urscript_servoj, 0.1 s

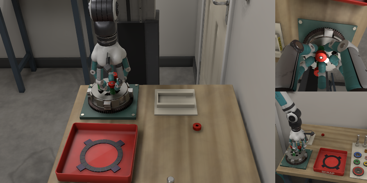R joints -1 35 120 0 26 138, 503 5 950, 0 0 -100, -73 -68 0, 35, tips 0 -26 146, 25 -10 146, 17 20 146, -12 21 145, -24 -5 146. Torso joints 816. Base. Camera 1372 173 1562, -80 -8 -59, -7 100 -5
servoj([-0.0094, 0.6058, 2.0914, -0.0018, 0.4460, 2.4014])
rq_move(199)
set_thumb([0.000, -0.026, 0.146])
set_index([0.025, -0.010, 0.146])
set_middle([0.017, 0.020, 0.146])
set_ring([-0.012, 0.021, 0.145])
set_little([-0.024, -0.005, 0.146])
set_torso([0.816])
set_base([0.000, 0.000, 0.0000])

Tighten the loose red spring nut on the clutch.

servoj([-0.0076, 0.6065, 2.0936, 0.0049, 0.4409, 2.1620])
rq_move(198)
set_thumb([0.000, -0.025, 0.147])
set_index([0.025, -0.008, 0.146])
set_middle([0.016, 0.021, 0.146])
set_ring([-0.016, 0.021, 0.147])
set_little([-0.024, -0.007, 0.146])
set_base([0.000, 0.000, -0.0002])
